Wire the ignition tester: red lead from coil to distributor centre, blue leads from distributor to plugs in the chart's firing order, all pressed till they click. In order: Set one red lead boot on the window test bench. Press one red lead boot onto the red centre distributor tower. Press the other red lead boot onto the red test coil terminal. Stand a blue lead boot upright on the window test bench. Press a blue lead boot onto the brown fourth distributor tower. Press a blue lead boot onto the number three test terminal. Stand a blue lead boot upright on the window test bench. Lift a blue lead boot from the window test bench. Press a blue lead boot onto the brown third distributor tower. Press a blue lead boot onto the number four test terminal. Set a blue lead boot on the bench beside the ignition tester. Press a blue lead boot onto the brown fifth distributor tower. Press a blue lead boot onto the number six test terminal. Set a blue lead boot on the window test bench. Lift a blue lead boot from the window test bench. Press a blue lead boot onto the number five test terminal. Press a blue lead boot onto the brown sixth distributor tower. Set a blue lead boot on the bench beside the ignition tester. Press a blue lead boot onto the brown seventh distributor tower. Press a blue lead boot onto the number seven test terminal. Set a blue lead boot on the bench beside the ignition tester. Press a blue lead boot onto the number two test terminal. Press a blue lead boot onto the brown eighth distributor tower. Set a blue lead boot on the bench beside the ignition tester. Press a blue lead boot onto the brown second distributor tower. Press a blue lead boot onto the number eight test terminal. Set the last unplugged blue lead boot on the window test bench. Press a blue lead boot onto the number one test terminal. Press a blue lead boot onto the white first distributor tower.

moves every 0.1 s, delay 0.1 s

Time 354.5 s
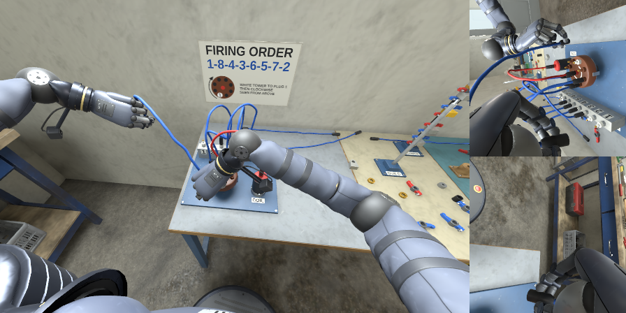C548 R481613319482588544427518434010t515531625i524555626m507556626r490543556l478542551e574587287 L430578357533564570414490550009t514469625i524445626m506444625r490457556l478458551e364550267

R527454504501503503500 L508476492498502499500
R526454506501504503500 L510478494497502499500
R525453508501505503500 L512480495496502500500
R525454510501506503500 L515481496495501501500
R524455512502508504500 L518481497494500501500
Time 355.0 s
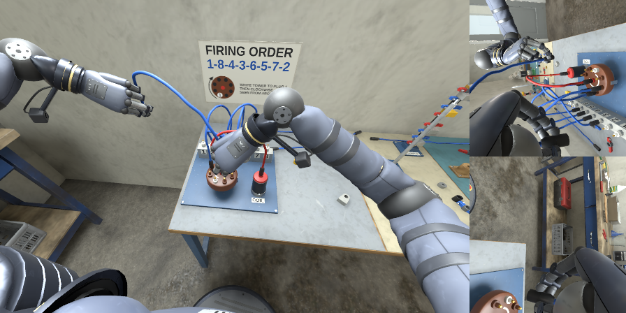C548 R495588323481586547421515440010t515531625i524555626m507556626r490543556l478542551e584577288 L436566353535568564416493553009t514469625i524445626m506444625r490457556l478458551e365549271

R525457515502509504500 L520485497494500500500
R527461518502510504500e508488500 L519489496494501500500e506494514
R531470522503510504500e519487494 L516497494495501500500
R533481524505510505500 L512504492496500499500
R537493525506510505500 L508516488
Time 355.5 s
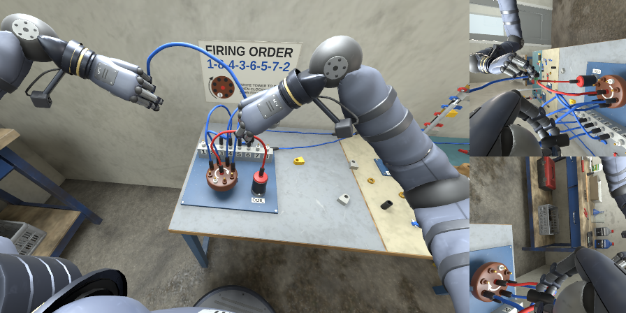C548 R511569333483581555411511456010t515531625i524555626m507556626r490543556l478542551e594570285 L445563350536574557416499554009t514469625i524445626m506444625r490457556l478458550e368548277

R538504525505508505500 L503523485499500498500
R538515525506507505500 L500530484500500497500
R535525526506506504500 L499534483501499496500
R529533526505504503500 L504536483501499496500
R522536526505503503500 L510537483501500497500
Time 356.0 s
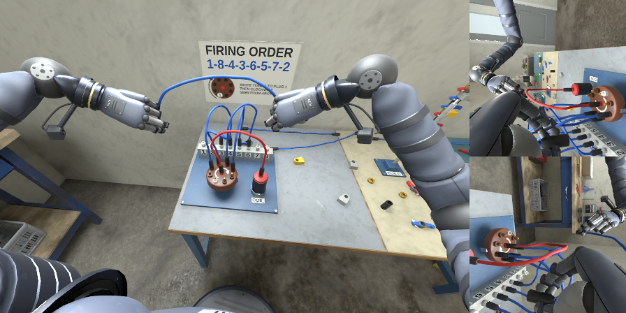C548 R530579348484574565405507468010t514531625i524555626m507556626r490543556l478542551e603579275 L447579342539572558415503553009t514469624i524445626m506444626r490457556l478458550e364550266

R513538525504503502500 L518536486501500498500
R505539524503502501500 L525533488501499498500
R497538523502501501500 L533530490501499499500
R492535521 L537528492500498499500
R490532520 L539525496500498500500
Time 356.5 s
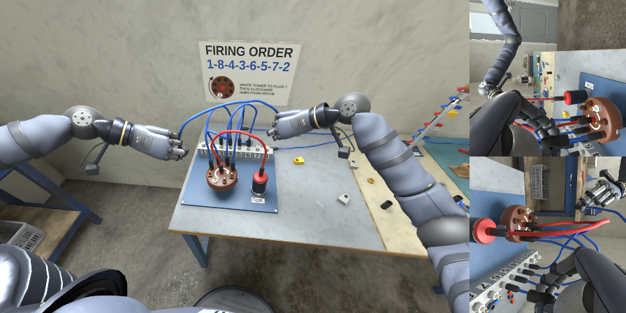C548 R532599361484571569404506471010t514531625i524555626m507556626r490543555l478542550e598588274 L461596336539570559414504551009t513469624i524445626m506444626r490457556l478458550e365551270

R489528520 L539523498500498500500
R489524520 L537522501
R489521520 L534520502500498500500e517505534
R490519519 L531518504e519503533
R491516518 L530516505501499499500
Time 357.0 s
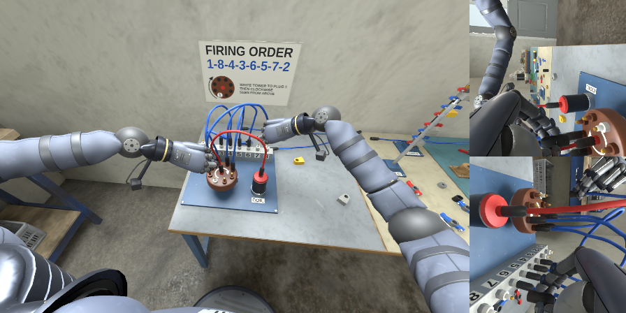C548 R526612371484571569404506471009t514531625i524555626m507556626r490543555l478542550e588591279 L480608337537570561413504548009t514469624i524445626m506444626r490457556l478458550e373554288

R493514517 L527516506
R493512517 L524514506500499500500
R494510514 L519512506
R495507511 L516509505
R497505508 L512507503
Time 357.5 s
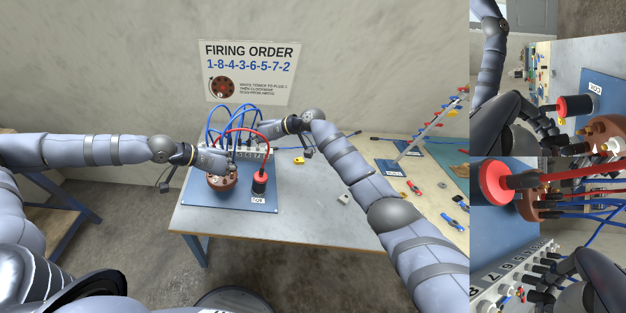C548 R523618380484571569404506471009t514531625i524555626m507556626r490543555l478542550e580590283 L492615340536570561412505547009t514469625i524445626m506444625r490457556l478458550e383557299

R498503506 L508504502
R498502503 L504502501
hold
L500500500
hold
hold
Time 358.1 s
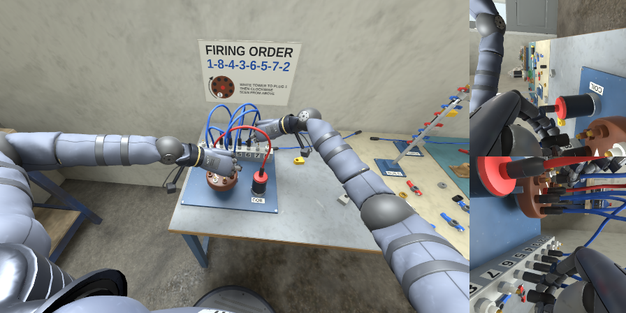C548 R522619382484571569404506471009t514531625i524555626m507556626r490543555l478542550e578589285 L494616341536570561412504547009t514469625i524445626m506444625r490457556l478458550e384559301

R501501500 L500501500
R501502500499500501500 L500502500
R501504500499500503500 L501505500
R501506500499500503500 L501506500
R501507500499501502500 L501507500
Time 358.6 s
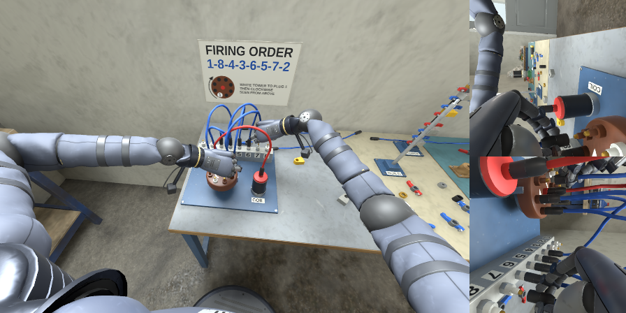C548 R522621382481571568404502471009t514531625i524555626m507556626r490543555l478542550e577590284 L495618341537570561412504547009t514469625i524445626m506444625r490457556l478458550e385559302

R501507500 L501508500499501501500
R501508500500500501500 L500509500
R500509500 L500508500500500500500
R500507500 L500507500
R499505500 L500505500
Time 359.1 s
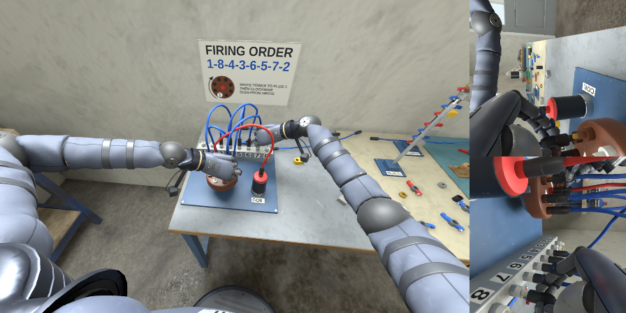C548 R522625382481571568404501471010t514531625i524555626m507556626r490543555l478542550e576592284 L495622341537571561412505548009t514469625i524445626m506444625r490457556l478458550e386561303

hold
hold
hold
R501505502499500500500t505531488i496484493m498485492r500500501l500500501 L500505501t503470489i496517493m500512494l500500501
R502508503t507542479i495478490m498480488 L499508502499500500500t505459480i495523489m499518490
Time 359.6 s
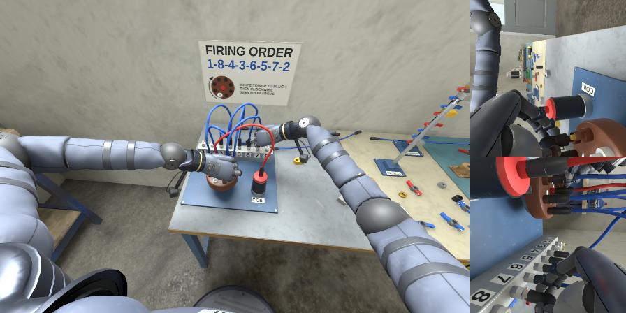C548 R522626382480571568404501471009t513531625i523555626m507556626r490543556l478542551e576592284 L495623341537570561412505548009t514469624i523445626m506444625r490457556l478458551e386561303

R503512504498500501500t507543478i495478489m498479487 L498512503498500500500t506458479i495524488m499519489
R503515506497500501500i496477489 L498515506497500500500
R504519507496501501500i495477489r500500499 L497519507496500500500e504501504
R505523508496501501500 L496522508496500500500e503506502
R506522509 L496519509497500500500e501507500
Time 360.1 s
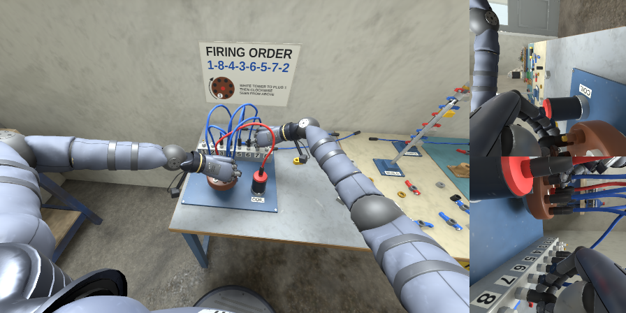C548 R523628384478572566404497471008t512533624i524555626m506556626r490543556l478542551e573591288 L495626343539571559413508548007t511468624i524446626m505444625r490457556l478458551e387562306

R506519508 L495518508
R504516507499500498500 L497515506499500503500
R502513504500501497500 L499512504500500504500e503494504
R500510502501501496500 L500508501501500504500e502498502
R499507501501500497500 L501506500501499503500e501500501
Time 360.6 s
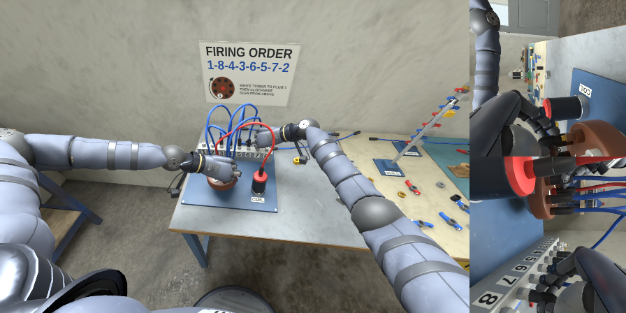C548 R523628383480571567404499472008t512532624i524554626m506556626r490543556l478542551e574593285 L495626342538570560413506548008t511468624i524446626m505444625r490457556l478458551e387560305

R499506501501500498500 L501505500501499502500
hold
Rt508543478i494477489m499478488
hold
Rt508543479 Lt506467486i496517492m500515492
Rt506533486i496486493m499486491r500499502l501499501 Lt502488497i499506498m500505498
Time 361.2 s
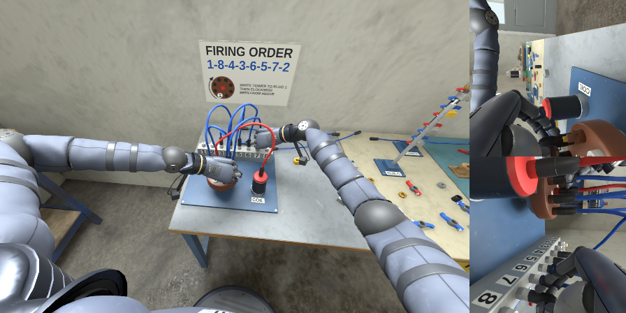C548 R522628382481570568404501472007t512532625i525553626m506555626r490543556l478542551e575593284 L495625341537570561412505547008t512468624i525446626m505445625r490457556l478458551e387561304

R501505501t504512496i498502498m500500497r500499504l500499503 L500504501t500501500i499499500m500499500
R501503500t503497499i500513500m501511499r500497507l500498504 L499502500t500502500i498497500m500498500
R501500498t503494500i500515500m503512500r500498508l501498507 L498500499t501502500i500496500m500497500
R501495494500500500500t504493500i500513500m502511500l501498507e510500496 L497495496t501503500i500495500m500496500
R503489491i499505500m501504501l501499506 L495490492501500500500t502507499i501486499m500489499r500502503l501502502
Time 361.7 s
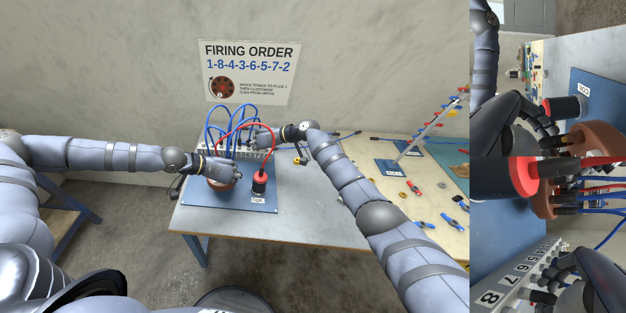C548 R523627379481571568404501472027t515526624i525568625m506569625r490540565l479539559e578594282 L494624339536570561412504547017t512473625i524441626m505440626r490457556l478458551e386560302

R505484489t500499500l500500504 L491486489t502503499i499489499m501490499r500501503l500501502
R507483488i499498500 L486484489t503501500i499493500m501494500r500502506l501502505
R511480487m500499500l500500499 L480482489t502498500i499499500l500500504
R513478487 L475480490500501500500m500501500l501501503
R516476487 L469478491m500501500r500500502l500500502
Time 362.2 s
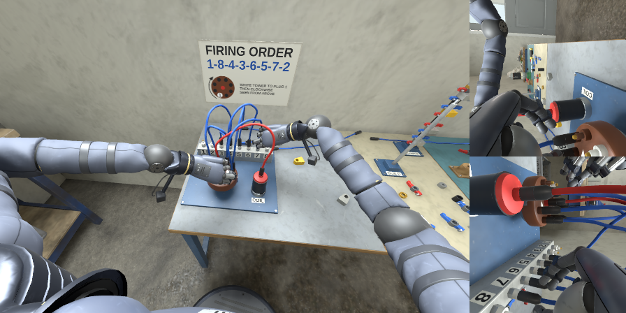C548 R528616373481570568404501472026t515526624i523567625m506568626r490540566l479539561e587593278 L484615334537570561412504548027t515474624i523432625m506432625r490459563l478460557e377555293

R518475487l500500499 L465476493500502500500r500500502
R520474487 L463474496r500500502l500500502
R521474487500501500500 L462470500500503500500r500500502
R523473487 L462468503500503500500
R525472487500501500500 L464466505500503500500l501500501
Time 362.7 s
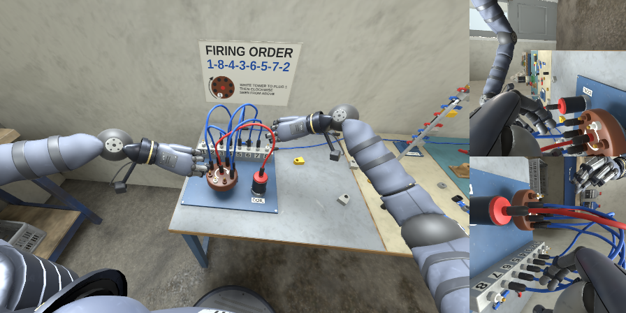C548 R540602366482570569404501473026t515526624i523567625m506568626r490540566l479539560e597590273 L463599333540570560414504552026t515474624i523433625m506432625r490459565l478461559e366552272

R525470486499503500500 L470465507
R525469485497505500500e522484491 L478465507499501501500
R523468486496507500500 L491467505499501502500
R521468487495509499500 L504469503499500503500
R516470488493511499500 L518472500499499503500
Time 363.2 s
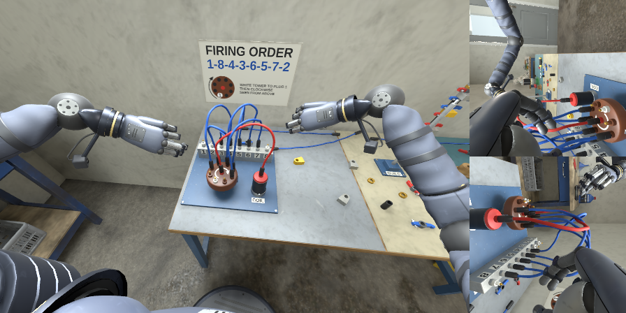C548 R551587359489574567401501483026t515526624i523567625m506568626r490540566l479539560e608582269 L457582335539571559415503553026t515474624i523433625m506432625r490459566l479461559e364551267

R512470490492514499500 L528474497499499503500
R508472491491515500500 L536477495500499503500
R507474492491516500500 L540479494500499504500
R506476493490516501500 L542480493499499504500e520484539
R506476493490516502500 L543479493499499503500e524479539
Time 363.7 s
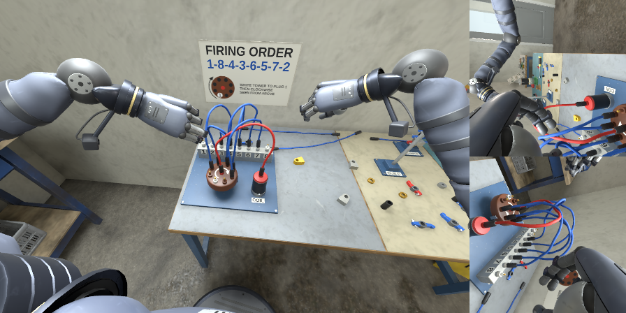C548 R557572354506584554401500511026t515526624i523567625m506568626r490540566l479539560e611571270 L475570333533574558414497552026t515474624i523433625m506432625r490459566l479461559e371546284

R506474492491516502500 L542479493499499503500e528477538
R507474491491516502500 L539479493499500503500e530478535
R507476492492514502500 L534480494500500503500e528479529
R506480494494512502500 L528483495500499502500e523481521
R505485495496509502500 L520487497
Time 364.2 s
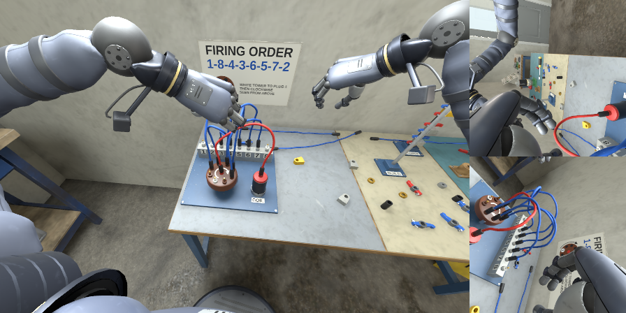C548 R561559349516592537408500539026t515526624i523567625m506568626r490540566l479539560e612562272 L496559329528577558414493551026t515474624i523433625m506432625r490459566l479461559e386534301

R504489496497506501500 L513491498500500501500
R502493498 L506495499
R500498500499501500500
hold
hold
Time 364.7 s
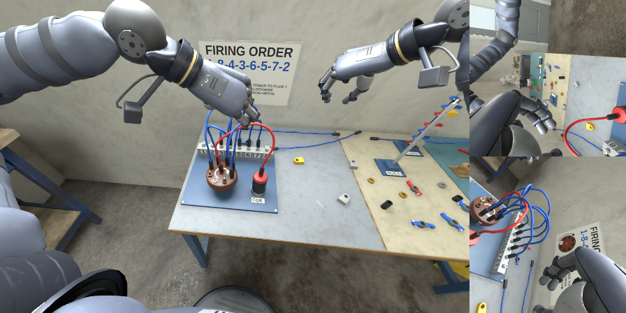C548 R562557348516593534410500543026t515526624i523567625m506568626r490540566l479539560e612559273 L498557329527577558414492551026t515474624i523433625m506432625r490459566l479461559e389531304

B501500501
B508500511
B520501528
R499501503 B531501544
R497503507 L498502506 B534501546
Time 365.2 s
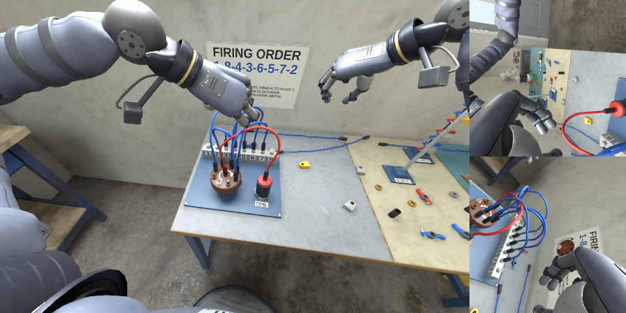C548 R562556348516592535410500543026t515526624i523567625m506568626r490540566l479539560e611560274 L498557329527577558414492551026t515474624i523433625m506432625r490459566l479461559e389531305

B528501537
B515500521
R501496492
R502495489 L502497490
L501497492
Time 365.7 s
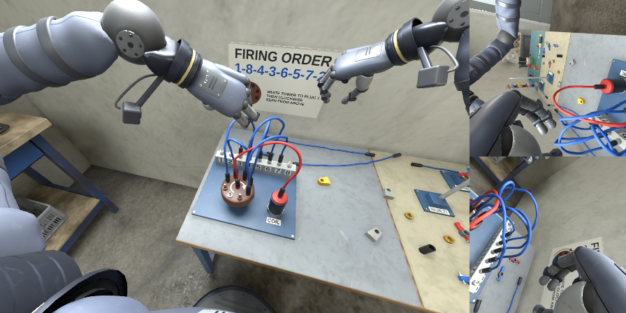C548 R562557348517593534410501543026t515526624i523567625m506568626r490540566l479539560e612559273 L498557329527577558414492551026t515474624i523433625m506432625r490459566l479461559e389531304

hold
hold
R500503504 L500502504499500500500
hold
hold
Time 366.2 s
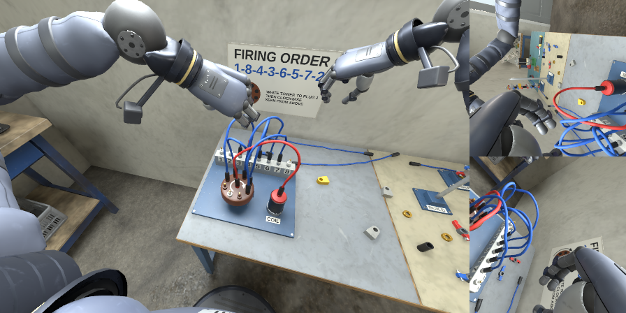C548 R562557348516593534410501543026t515526624i523567625m506568626r490540566l479539560e612559272 L498557329527577557414492551026t515474624i523433625m506432625r490459566l479461559e390531303

L500499498
Rt500499500i500502500m500501499 L500501501t500501500i500499500m500499500
R500505504499502500500 L503504500500501500500
R502510505498504501500m500501500 L507508495502502500500
R503516506497507502500 L513513490503504500500
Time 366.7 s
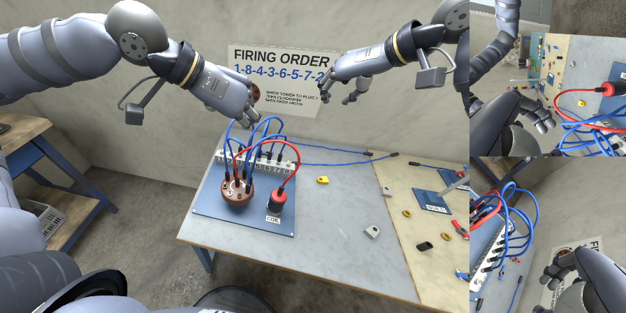C548 R563560349517593531411500546029t515525624i523569625m506569625r490540566l479539560e612560273 L501559327528576558415491552028t514475624i523432625m506432625r490459566l479461559e390531304

R504521509496510503500 L517517488504505500500
R506527513495513503500 L522522485505506500500
R507532516495515504500 L526526483505508500500
R507533517495516505500 L527528482505508499500
R507533516494517505500 L527528482506508499500e523503516
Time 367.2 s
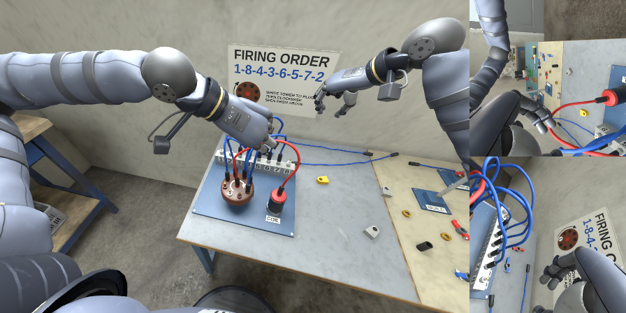C548 R565574355516597519424500566029t515525624i523569625m506569625r490540566l479539560e610566273 L512571320535571561422487561028t514475624i523432625m506432625r490459566l479461559e399533311

R507531516495517505500 L526528481506508499500e525503516
R507531516495516506500 L526527481506508499500
R508531516496516506500 L525527482506508499500
R508532516496517506500 L526527483506508498500
R508530516497517506500 L526527483505508498500
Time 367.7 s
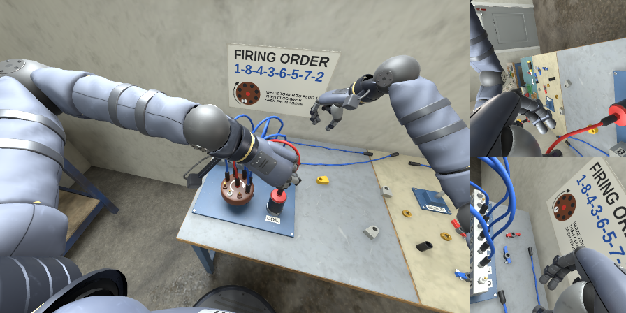C548 R569591364509599506449500586029t515525624i523569625m506569625r490540566l479539560e607573274 L527585310546564562431481570028t514475624i523432625m506432625r490459566l479461559e414538320

R507530516497516507500 L525527483505508498500
R508531515497516507500 L525527483506508498500
R508531515498517507500 L526527482506508498500
R508533515498516507500 L526528482505508497500
R508535515499516507500 L527529482505508497500
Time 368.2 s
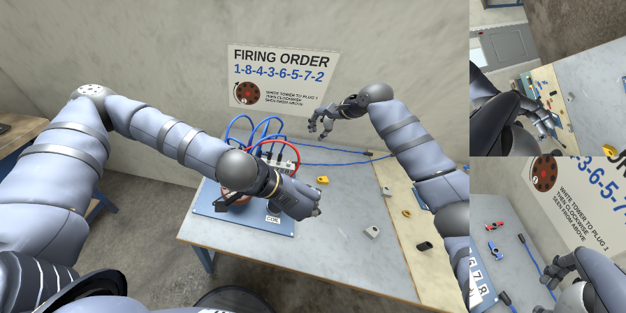C548 R573608372497600499477500597029t515525624i523569625m506569625r490540566l479539560e602580275 L541600301557556561441476577028t514475624i523432625m506432625r490459566l479461559e431554326

R507539513499514506500 L528530481506509497500
R506542511500512505500 L528530481506509497500
R504541508500510504500e492513499 L525527483505508497500
R503536506500507503500 L522523485504507497500
R502527504500504502500 L516518488503505498500
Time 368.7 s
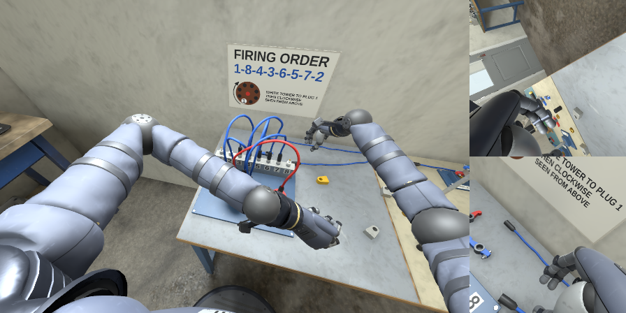C548 R576629377487599499498500600029t515525624i523569625m506569625r490540566l479539560e597587275 L555615291568547556452471583028t514475624i523432625m506432625r490459566l479461559e445570324

R501521502500503501500 L511512492502504498500
R501511501 L506506496
R500504500
hold
hold
hold
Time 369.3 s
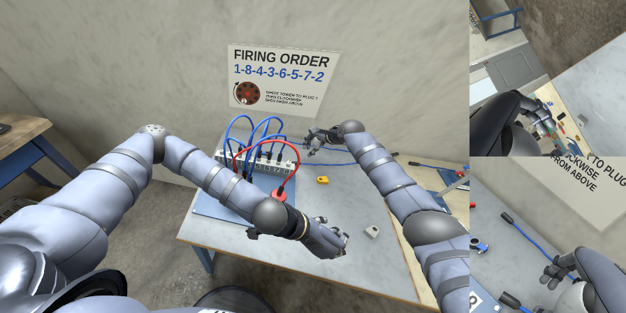C548 R576635378486599500500500600029t515525624i523569625m506569625r490540566l479539560e596589275 L559618289571544554454471584028t514475624i523432625m506432625r490459566l479461559e448573323

R495507500t500502500i500498500m500498500 L500500500
R491515499501499499500t500503500l500500499
R486524499501498498500t501511498i500495499m500494498r500500498l500500498
R484528500500498498500t500503500i500498500m500498500r499500500l500500499
R486530499t500498500i500500501m500501500r500500501l500500501
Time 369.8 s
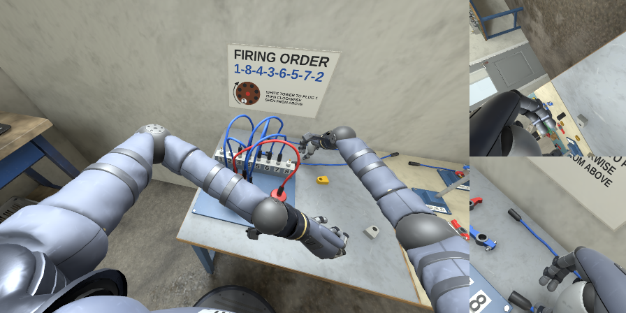C548 R571644378488599500498500600017t516532623i523565625m506564624r490540565l479539559e592593275 L559618289571544555454471584028t514475624i523432625m506432625r490459566l479461559e448573324

R491526499500499499500i500502501l500500501
R496520500t500496501i500501500
R499514500
R500507500
hold
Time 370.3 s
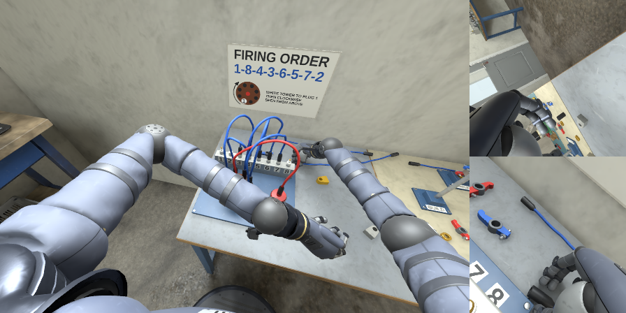C548 R568654378489599500497500600025t515527625i523567625m506567625r490540566l479539560e588596275 L559618289571544555454471584028t514475624i523432625m506432625r490459566l479461559e448573323

hold
Rt500506500i500495500m500496501
hold
Rt500506500i500495500m500496500
Rt500506500i500495500m500494500
Rt500501500i500499500m500494500
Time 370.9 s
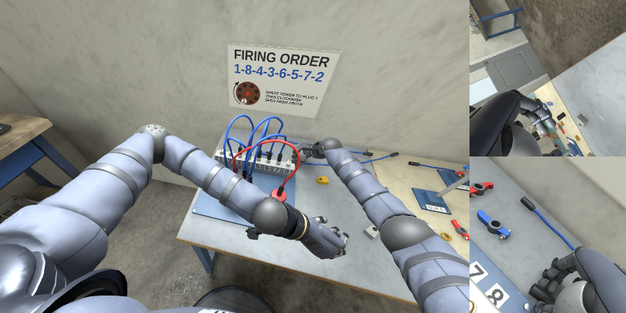C548 R568654378489599500497500600016t515532625i524562626m506564625r490540566l479539560e588596275 L559618289571544555454471584028t514475624i523432625m506432625r490459566l479461559e449573324

Rm500495500
Rm500494499
Rt501511497i499494499m500496498r500500499l500500499
Rt502520493i499490497m499493496r500500497l501500497
Rt503527490i498487496m499490495
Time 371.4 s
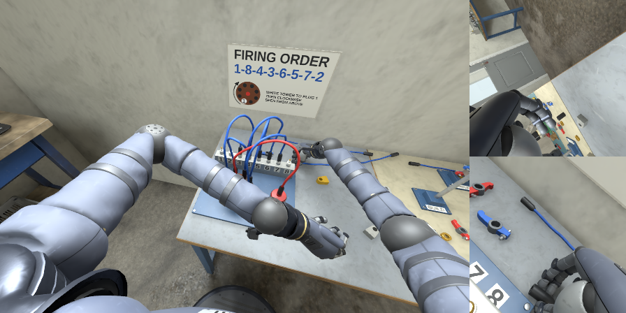C548 R568654378489599500497500600013t515532625i524561626m507559626r490540566l479539559e588596275 L559618289571544555454471584028t514475624i523432625m506432625r490459566l479461559e449573323

Rt503525491r500500497
Rt503524491r500500497l501500497
Rt503523491i498487495m499489495
Rr500500497
Rr500500497l500500498
